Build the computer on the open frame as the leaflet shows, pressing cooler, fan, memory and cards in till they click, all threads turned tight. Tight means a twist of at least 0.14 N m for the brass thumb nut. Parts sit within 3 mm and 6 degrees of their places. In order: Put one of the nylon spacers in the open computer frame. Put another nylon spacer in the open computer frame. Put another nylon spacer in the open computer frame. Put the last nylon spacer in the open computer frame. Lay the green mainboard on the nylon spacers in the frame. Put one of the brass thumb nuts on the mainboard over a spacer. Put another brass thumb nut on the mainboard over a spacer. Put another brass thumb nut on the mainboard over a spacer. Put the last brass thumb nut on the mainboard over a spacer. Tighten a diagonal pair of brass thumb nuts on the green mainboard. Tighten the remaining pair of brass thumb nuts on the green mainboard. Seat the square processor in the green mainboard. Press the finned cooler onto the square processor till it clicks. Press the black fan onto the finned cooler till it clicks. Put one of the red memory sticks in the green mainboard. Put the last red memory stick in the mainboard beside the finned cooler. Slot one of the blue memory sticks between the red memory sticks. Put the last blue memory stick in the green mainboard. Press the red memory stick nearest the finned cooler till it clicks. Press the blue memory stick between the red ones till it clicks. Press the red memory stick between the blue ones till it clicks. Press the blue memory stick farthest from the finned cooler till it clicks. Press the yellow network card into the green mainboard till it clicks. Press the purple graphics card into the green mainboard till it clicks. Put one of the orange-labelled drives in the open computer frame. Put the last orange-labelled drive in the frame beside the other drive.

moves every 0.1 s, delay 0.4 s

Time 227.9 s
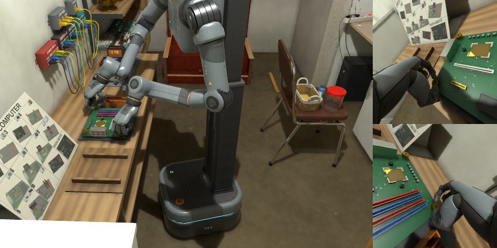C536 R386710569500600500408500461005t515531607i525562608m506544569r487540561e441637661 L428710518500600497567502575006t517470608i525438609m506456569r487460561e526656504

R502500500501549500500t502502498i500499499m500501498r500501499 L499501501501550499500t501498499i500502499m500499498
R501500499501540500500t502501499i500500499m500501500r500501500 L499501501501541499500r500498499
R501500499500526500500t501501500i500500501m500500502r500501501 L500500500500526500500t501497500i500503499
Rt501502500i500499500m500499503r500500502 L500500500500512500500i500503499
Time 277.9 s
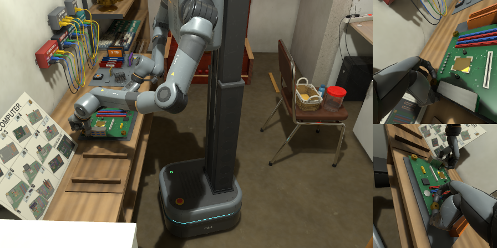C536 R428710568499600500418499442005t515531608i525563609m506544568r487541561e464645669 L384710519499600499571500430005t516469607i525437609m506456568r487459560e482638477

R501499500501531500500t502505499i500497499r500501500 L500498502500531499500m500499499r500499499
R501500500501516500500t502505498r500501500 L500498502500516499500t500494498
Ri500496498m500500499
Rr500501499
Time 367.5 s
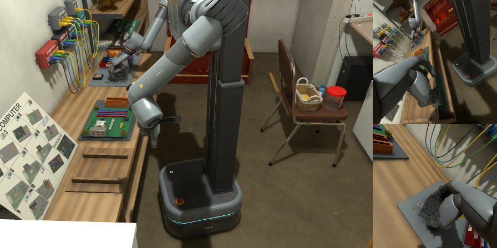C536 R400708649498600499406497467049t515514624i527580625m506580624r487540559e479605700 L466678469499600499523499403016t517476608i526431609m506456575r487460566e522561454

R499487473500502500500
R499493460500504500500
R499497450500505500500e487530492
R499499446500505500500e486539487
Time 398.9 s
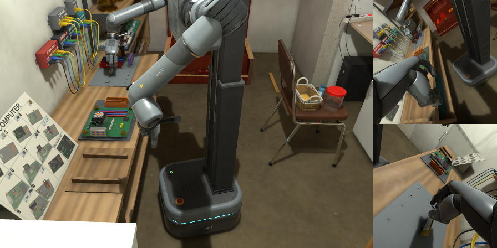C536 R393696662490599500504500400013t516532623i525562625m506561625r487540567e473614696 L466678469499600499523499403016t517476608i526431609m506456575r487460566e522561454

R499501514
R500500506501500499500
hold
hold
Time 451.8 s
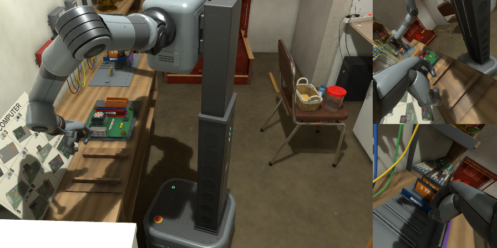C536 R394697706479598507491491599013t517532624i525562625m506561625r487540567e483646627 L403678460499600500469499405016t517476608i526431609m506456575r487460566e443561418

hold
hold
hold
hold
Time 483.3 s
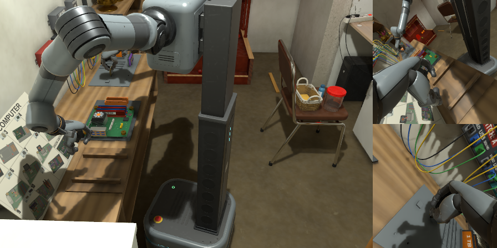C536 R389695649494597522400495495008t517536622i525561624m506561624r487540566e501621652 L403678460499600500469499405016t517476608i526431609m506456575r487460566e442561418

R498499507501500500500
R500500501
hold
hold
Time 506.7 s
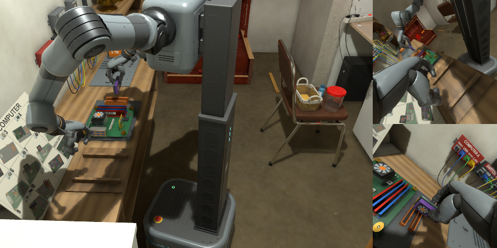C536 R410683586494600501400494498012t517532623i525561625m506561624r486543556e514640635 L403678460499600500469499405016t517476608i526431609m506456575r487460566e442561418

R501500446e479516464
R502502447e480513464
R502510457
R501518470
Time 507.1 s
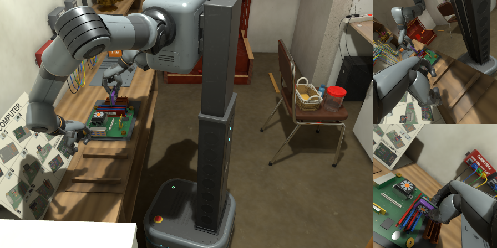C536 R411683562494600501400494498012t517532623i525561625m506561624r486543556e505651622 L403678460499600500469499405016t517476608i526431609m506456575r487460566e442561418

R501520485
R500517496
R501510500
hold
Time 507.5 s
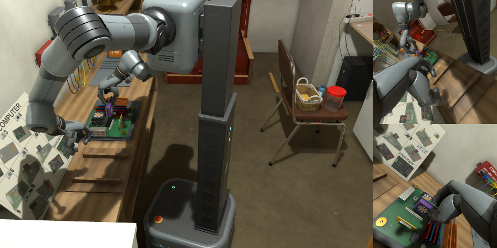C536 R412685540494600501400494498012t517532623i525561625m506561624r486543556e497656608 L403679460499600500469499405016t517476608i526431609m506456575r487460566e442561418

hold
hold
R499501501
R499502502499500499500
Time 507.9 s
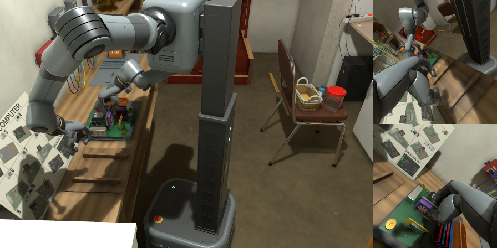C536 R412692536494600500400494498012t517532623i525561625m506561624r486543556e497657605 L403678460499600500469499405016t517476608i526431609m506456575r487460566e442561418

R500503502
R500503501499500499500
R500502500
R500500500499500500500
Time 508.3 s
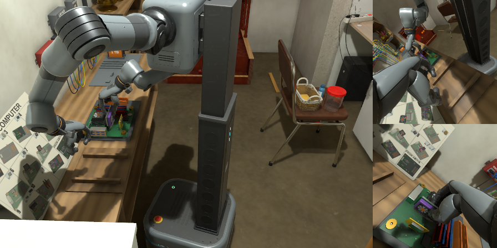C536 R412692536494600500400494498012t517532623i525561625m506561624r486543556e498657605 L403678460499600500469499405016t517476608i526431609m506456575r487460566e442561418

hold
hold
hold
R500501500
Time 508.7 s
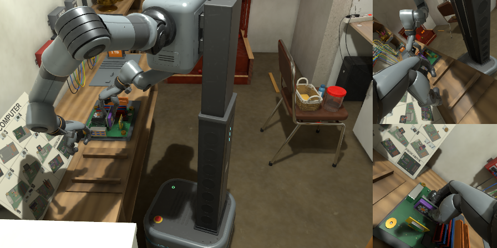C536 R412694537495600499400495498012t517532623i525561625m506561624r486543556e498657605 L403678460499600500469499405016t517476608i526431609m506456575r487460566e442561418

R500502499
R500503499
R500503499
R501503500
R501503500
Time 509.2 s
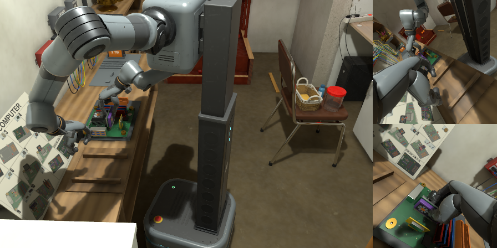C536 R412694537495600498400495498012t517532623i525561625m506561624r486543556e498657606 L403678460499600500469499405016t517476608i526431609m506456575r487460566e442561418

hold
hold
R500505500
R500510500
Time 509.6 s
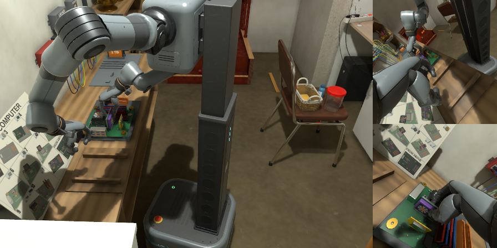C536 R412695536495600498400495498012t517532623i525561625m506561624r486543556e498657605 L403678460499600500469499405016t517476608i526431609m506456575r487460566e442561418

R500513500500501499500
R500517500t506543477
R500519501
R500520501
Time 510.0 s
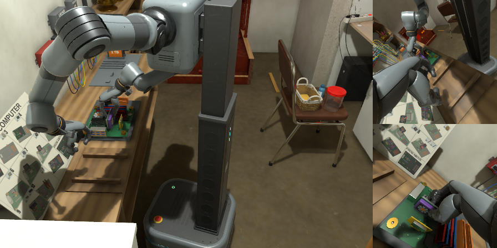C536 R412696536495600498400495498012t517532623i525561625m506560624r486543556e498657605 L403678460499600500469499405016t517476608i526431609m506456575r487460566e442561418

hold
hold
hold
R500516501
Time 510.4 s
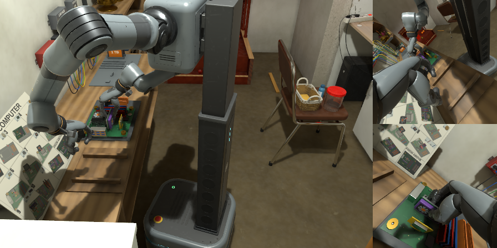C536 R412696536494600497400494499012t516532623i525561625m506560623r486543556e499657605 L404678460498600500469499405016t517476608i526431609m506456575r487460566e442562418

R500513501e499499504
R500507501
R500502501
R500498501
R501496500
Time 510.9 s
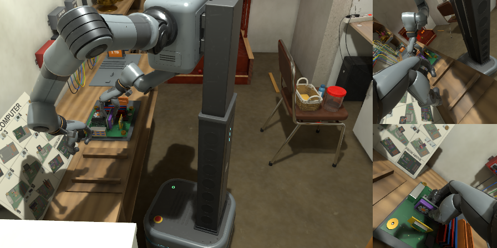C536 R412696536494600497400494499012t516532623i525561625m506560623r486543556e498657605 L404678460498600500469499405016t517476608i526431609m506456575r487460566e442562418

R501496501 L500499501
hold
hold
hold
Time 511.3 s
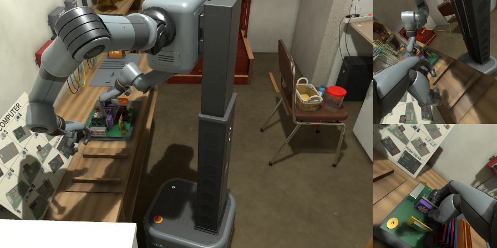C536 R412696536496600498400496499012t516532623i525561625m506560624r486543556e498657605 L403679460499600500469499405016t517476608i526431609m506456575r487460566e443562418

Rt503524491i499487495m500489495
Rt500499500i500499500m500499500
Ri500501500m500501500
Rt500499500i500501500m500501500
Rt500499499i500501499m500501499
R500499500t500498499i500502499m500502499 L501500499
Rt500495500i501506499m500506499r500498504
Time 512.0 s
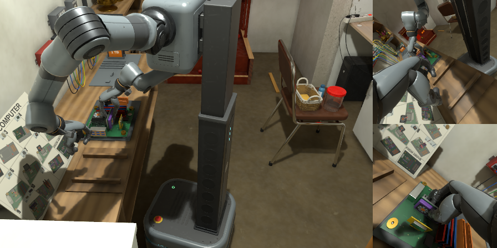C536 R412696536496600498400496499014t516531624i525562625m506561624r486543556e498657605 L403678460499600500469500405016t517476608i526431609m506456575r487460566e442561418

Rt500496500i500505499m500506500r500497506
Rt500498501i500502500m500503501r500498507
Rm500499500r500499506
R500498500m500498500r500500504 L499500504500498500500
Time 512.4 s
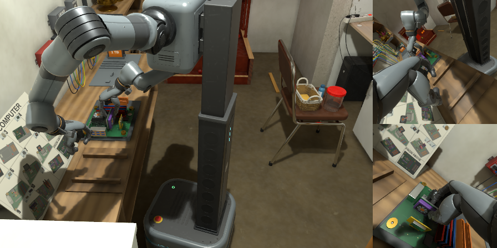C536 R412695537496600498400496499019t516529623i525564625m506564624r486543556e498657605 L403678460499600500469499405016t517476608i526431609m506456575r487460566e442561418

R500494500m500499500 L497500509500495500500
R500487500r500500501 L494500516500491500500
R500479500r500500501 L491500525500486500500
R500475501 L489500530500483500500
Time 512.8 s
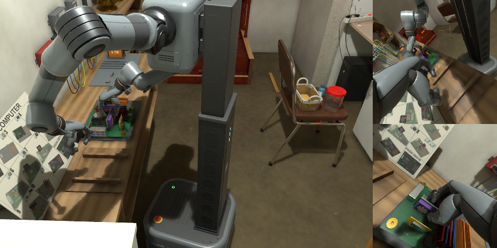C536 R412695537496600498400496499027t516525624i525568625m506569624r487540564e498657605 L403678460499600500469499405016t517476608i526431609m506456575r487460566e442561418

R500473501 L488501531500482500500
R500476500e493500499 L488501531500482501500
R500483499 L489501532500482501500
R501491500 L490500528500484500500
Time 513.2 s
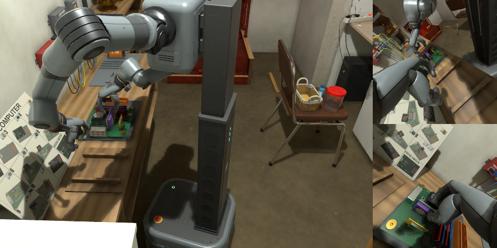C536 R412689536496600498400496499026t516526624i525568625m506568624r487540566e497657605 L400678466499600500482499402016t517476608i526431609m506456575r487460566e442562418

L492499521500488500500
R500499500 L496499512500493501500
L499500506
hold
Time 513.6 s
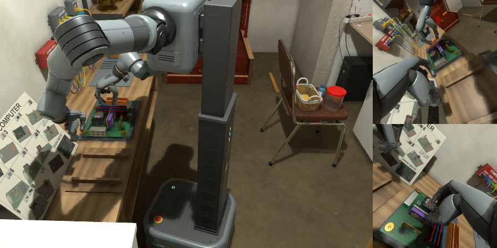C536 R412680537496600498400496499026t516526624i525568625m506568624r487540567e495657604 L395679479499600499508499400016t517476608i526431609m506456575r487460566e441566417

hold
hold
hold
B500500499
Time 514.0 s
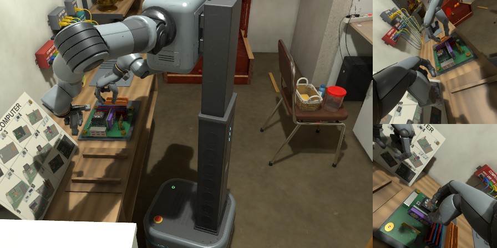C536 R412679537496600498400496499026t516526624i525568625m506568624r487540567e495657604 L393679486499600499520499402016t517476608i526431609m506456575r487460566e441569416

B500500496
B500500489
B500500479
R500500501 B500500471
B500500463
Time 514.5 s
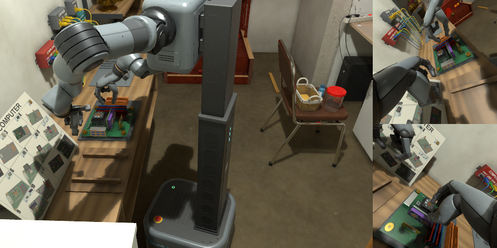C536 R412679537496600498400496499026t516526624i525568625m506568624r487540567e495657604 L393679486498600499520500402016t517476608i526431609m506456575r487460566e441569416

B500500457
L500500501 B500500450
B500500444
R500500501 B500500438
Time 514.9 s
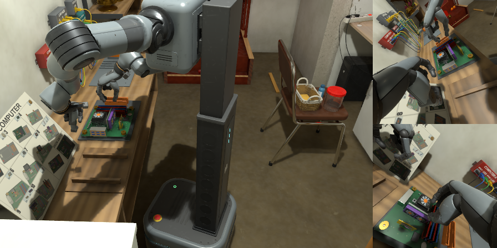C536 R413679542495600498400496506026t516526624i525568625m506568624r487540567e499657604 L390679493498600499514500401016t517476608i526431609m506456575r487460566e435569420

B500500433
L500500501 B500500427
B500500423
R501500500 B500500420
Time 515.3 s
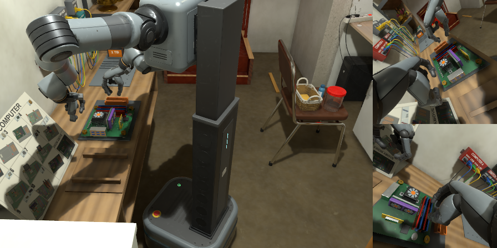C536 R416679556495600499402496521026t516526624i525568625m506568624r487540567e510657604 L386679511498600500498500400016t517476608i526431609m506456575r487460566e420569430

B500500418
B500500416
B500500415
B500500416
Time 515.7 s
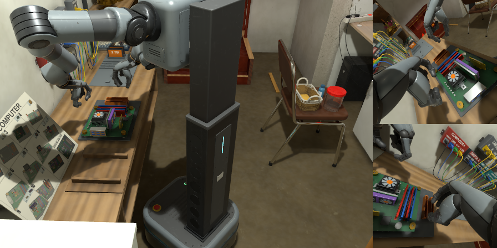C536 R424679574495600500409496542026t516526624i525568625m506568624r487540567e525657600 L385679536498600500477500403016t517476608i526431609m506456575r487460566e401569450

B500500417
L501499500 B500500418
B500500420
B500500422
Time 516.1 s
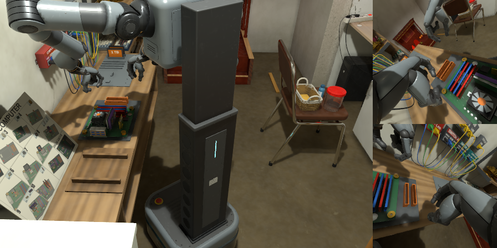C536 R437679592495600501422496563026t516526624i525568625m506568624r487540567e542657592 L390679565498600500453499412016t517476608i526431609m506456575r487460566e384569477

L500500500 B500500427
B500500431
B500500436
B500500443
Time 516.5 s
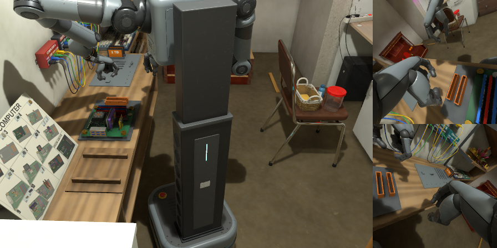C536 R454679606496600502440496580026t516526624i525568625m506568624r487540567e556657580 L402679591498600501433499426016t517476608i526431609m506456575r487460566e375569507

B500500449
B500500456
L499500499 B500500464
B500500472
